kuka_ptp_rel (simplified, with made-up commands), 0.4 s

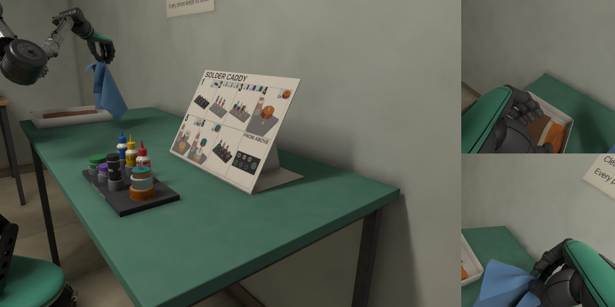R joints -15 39 21 133 33 -67 26, 431 -346 284, 31 7 -95, 94 -16 29, 0, tips 17 43 122, 21 58 125, 4 58 125, -13 53 122, -27 55 109. L joints 27 40 -54 120 17 -43 97, 441 -32 239, 11 -79 -60, -99 -13 -1, 40, tips 15 -19 124, 21 -74 125, 4 -74 125, -13 -74 122, -27 -76 109. Torso joints 410. Base. Camera -794 -1180 334, 93 22 -30, 24 -97 0

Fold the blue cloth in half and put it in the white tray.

R: PTP_REL {A1 3.49, A2 1.10, A3 -5.81, A4 1.00, A5 1.15, A6 0.48, A7 -0.63}
L: PTP_REL {A1 0.79, A2 2.78, A3 -0.09, A4 -1.30, A5 7.22, A6 9.29, A7 -2.35}
